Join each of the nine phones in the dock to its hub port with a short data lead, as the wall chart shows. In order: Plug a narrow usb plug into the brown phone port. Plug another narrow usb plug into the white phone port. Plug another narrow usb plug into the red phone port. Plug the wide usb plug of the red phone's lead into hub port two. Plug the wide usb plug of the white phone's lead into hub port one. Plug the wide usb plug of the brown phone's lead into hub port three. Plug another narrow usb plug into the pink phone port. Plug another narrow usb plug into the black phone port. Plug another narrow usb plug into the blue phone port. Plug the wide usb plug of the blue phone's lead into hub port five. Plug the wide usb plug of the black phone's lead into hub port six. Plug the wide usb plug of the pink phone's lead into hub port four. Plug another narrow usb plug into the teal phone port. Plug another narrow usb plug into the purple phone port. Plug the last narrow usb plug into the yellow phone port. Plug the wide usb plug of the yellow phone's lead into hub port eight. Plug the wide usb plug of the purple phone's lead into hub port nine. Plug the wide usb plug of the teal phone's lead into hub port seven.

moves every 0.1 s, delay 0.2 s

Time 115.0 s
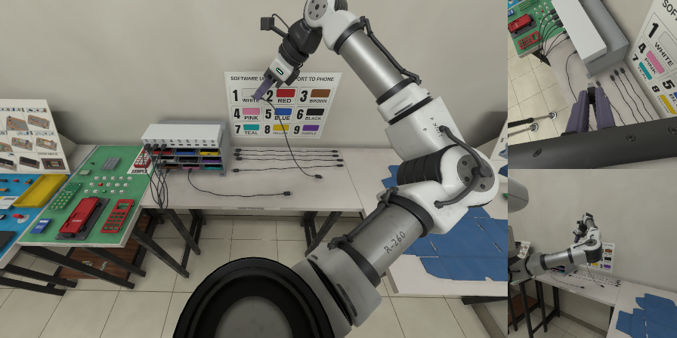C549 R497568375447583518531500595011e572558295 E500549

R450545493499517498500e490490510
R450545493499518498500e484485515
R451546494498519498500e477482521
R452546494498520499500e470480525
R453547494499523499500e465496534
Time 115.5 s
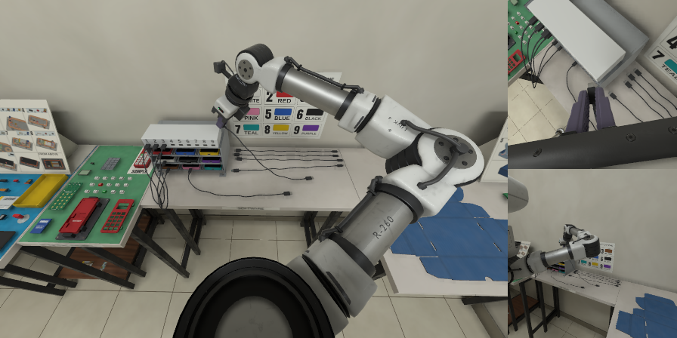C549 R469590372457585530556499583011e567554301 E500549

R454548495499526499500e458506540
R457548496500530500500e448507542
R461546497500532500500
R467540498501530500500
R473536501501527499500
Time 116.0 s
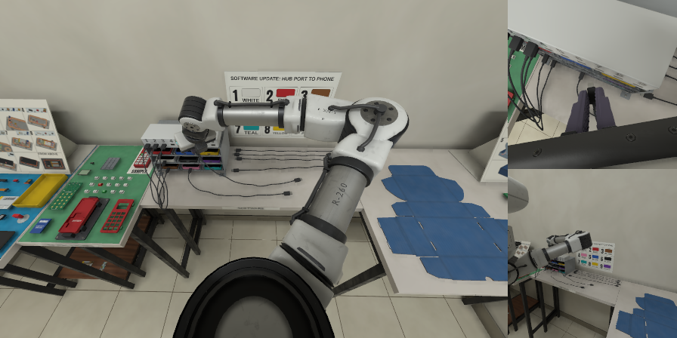C549 R445615368474587543585500552011e547551319 E500549

R481531505500523500500e455516521
R487527507500519500500e466513514
R492523509500514500500
R495518508500510500500
R498510506
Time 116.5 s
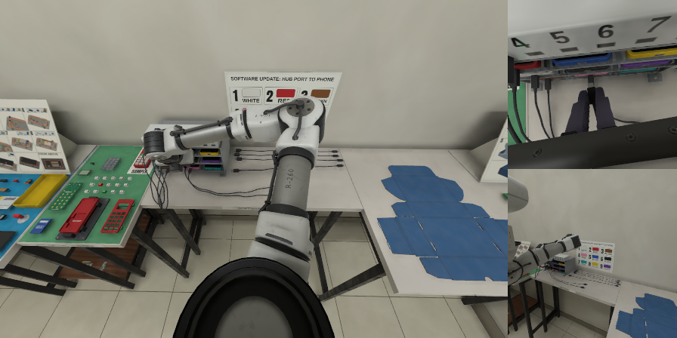C549 R432633369496586551600499509011e522559332 E500549

R499503502500502500500
hold
hold
hold
hold
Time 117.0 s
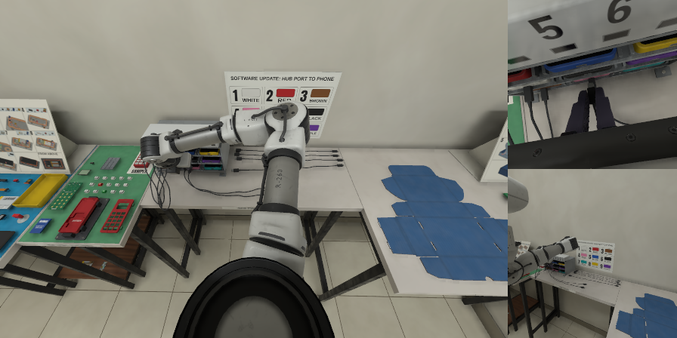C549 R430638372501586551600499499011e517562334 E500549

R500500501
R500500503
R500499505
R500499505
R499499505
R499500505
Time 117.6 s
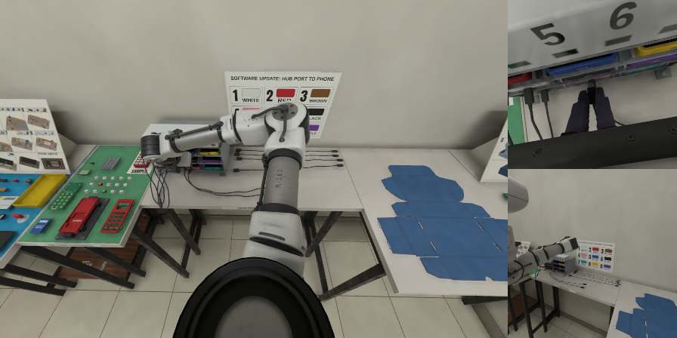C549 R430638373501586551600499500011e517562334 E500549

R500500504
R500500504
R500500504
R500500505
R500500505
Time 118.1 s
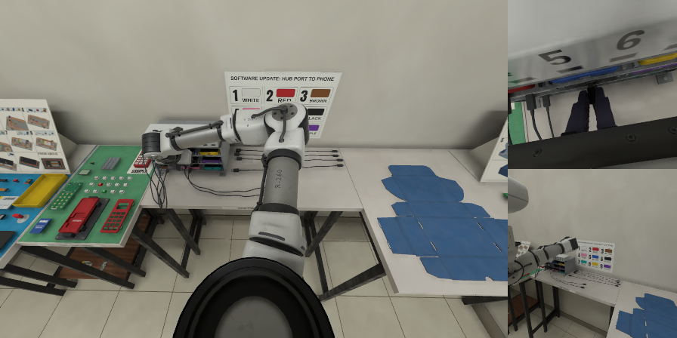C549 R430637375501586551600499500011e517563334 E500549

R501500506
R500500508
R500500509
R500500509e499497500
R500500508
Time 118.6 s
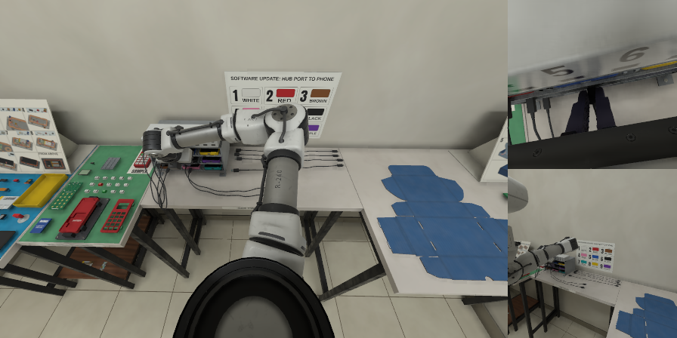C549 R430637377501587550600499500011e517563335 E500549

R500500509
R500500511
R500500512
R500501501501500500500
R500501501502500500500
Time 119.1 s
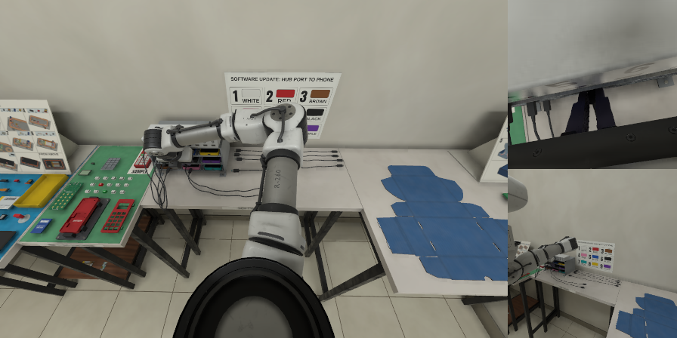C548 R430638378502587548600499500011e516563335 E500549

hold
hold
hold
hold
R500500500
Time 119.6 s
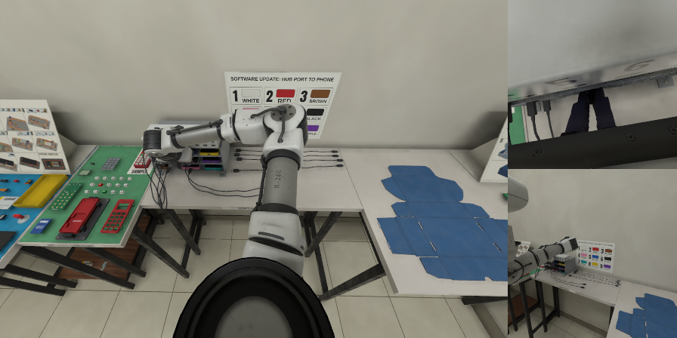C549 R430638377502587549600498500011e516563335 E500549

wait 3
R500500500500500500510
R500500501501500500509
R500500501501500501500
R500500501501500501500
hold
hold
R500499499
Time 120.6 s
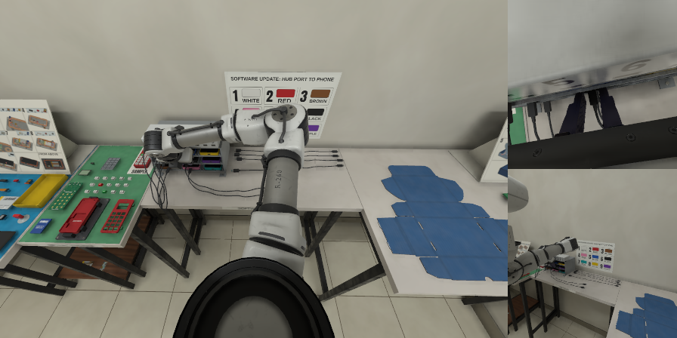C549 R430638377501586551600500499020e517563334 E500549

R500491493
R500481486
R500473478497500500500e505484496
R504470473494502501510e509481494
R525478478495507501500e524484490
R549488486497512501500e539490485
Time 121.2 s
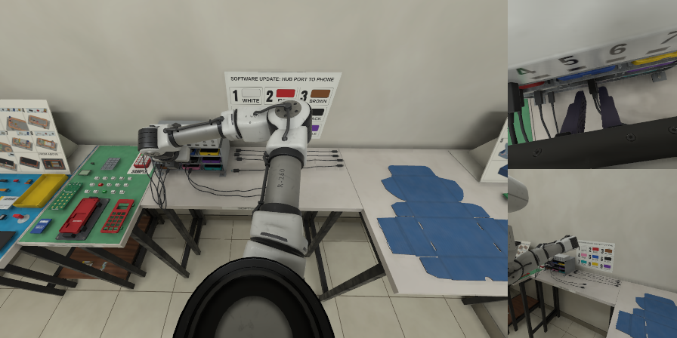C549 R430631372501587549600500500020e518560333 E500549

R564497493498515501500e548493480
R568502497500516500500e549494477
R568505499501516500500e545496475
R568505500501517500500e545497472
R568504502500517500500e542497470
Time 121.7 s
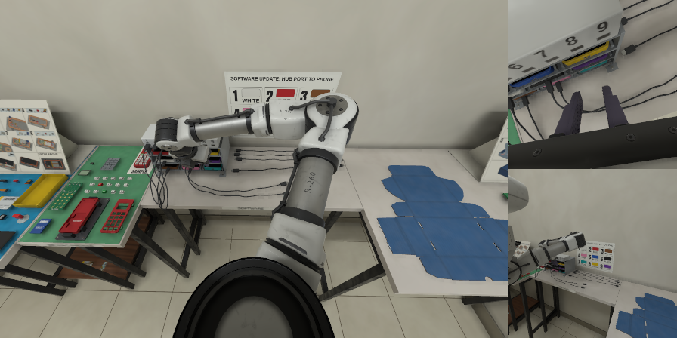C549 R454625365508589545598501480030e537554325 E500549

R568503505500517499500e537498470
R567503509501518499500e533499471
R566503513501518499500e529500472
R566502515501518499500e524500474
R566502516500519499500e520501477
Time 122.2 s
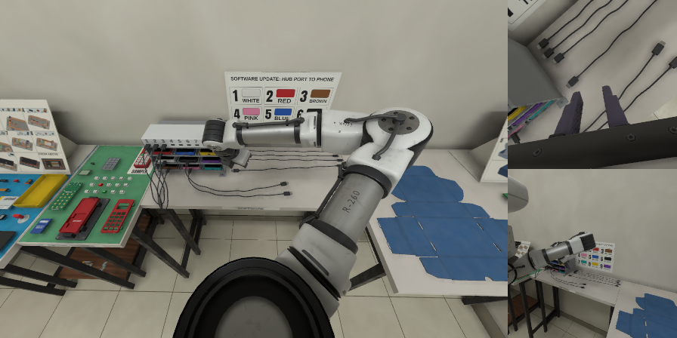C549 R489627367521588541587502451030e559553309 E500549

R565502517500519499500e517502480
R565502516501519500500e514502482
R565502516501518500500e512504485
R565502516501518499500e510505488
R564502516500518499500e507506492
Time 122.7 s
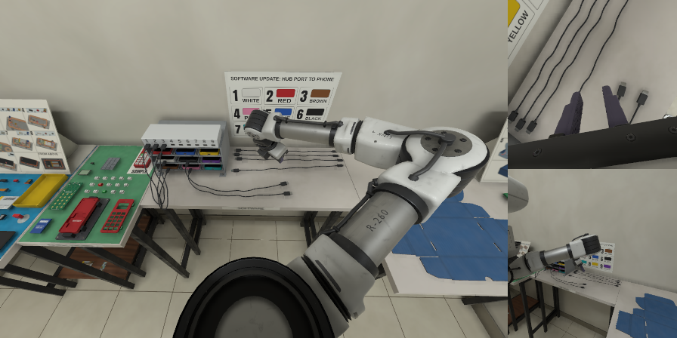C549 R524628375535588532566502425030e569553297 E500549

R564502515500519499500e505506495
R564502515501519499500e503507499
R564502515501518499500e501508502
R559504514500516499500e499510505
R553507512500514499500e498512507
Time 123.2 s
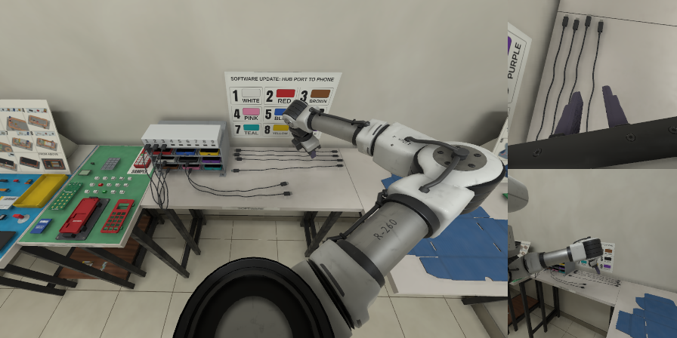C549 R558629384544587519537502407030e573557294 E500549

R545511510501510499500e499513507
R539516507501507499500e500514505
R533520504
R528522502500501500500
R522519501
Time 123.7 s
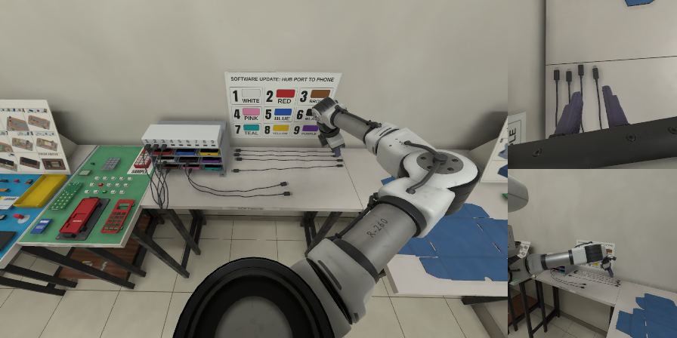C549 R585634389549587509515502401030e572563297 E500549

R515515501
R508508501
hold
hold
hold
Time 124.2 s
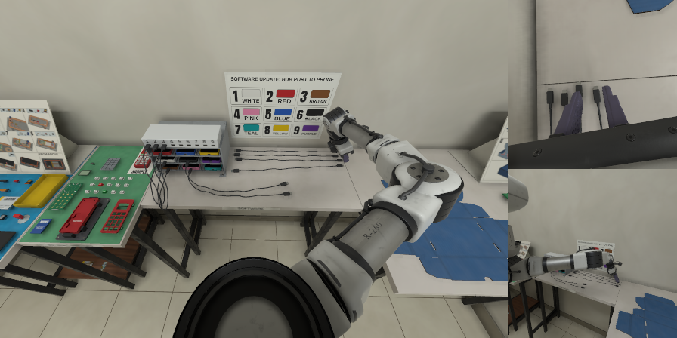C549 R595643390548587508514502401030e573570297 E500549

R499510499500503499494
R498519498499506499500e495509508
R498523499499505499500e494509510
R499519499499503499500
R499516499
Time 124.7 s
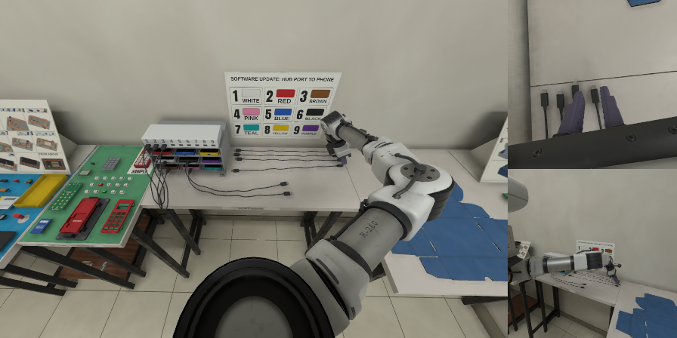C549 R594648389550587505509501400024e572572298 E500549

R500514500
R500509500
R500503500500500500476
hold
R499502500
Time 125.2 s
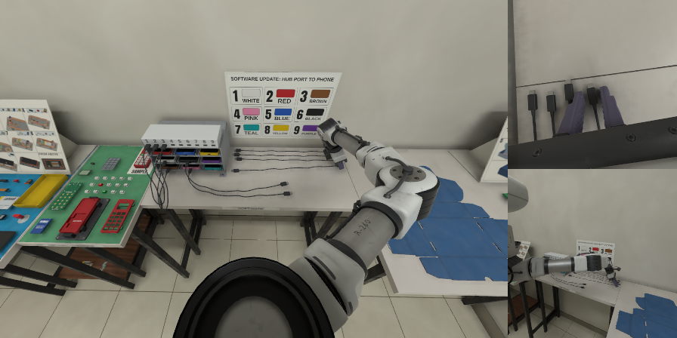C549 R594654389551586504507500400023e571576301 E500549

hold
hold
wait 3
R499486501500497501500
R499468502500493501500
R499449503501487499500e508468484
